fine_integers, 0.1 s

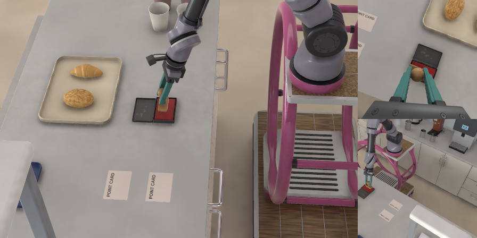R 313 -600 98, 10 -32 -94, -96 -28 0, 30. Camera 1690 -385 1484, -68 -8 -73, -8 100 -3
31308,-60039,9795,23306,-17466,4074,2994

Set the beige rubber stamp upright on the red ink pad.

29444,-59926,8556,23304,-17457,4057,0
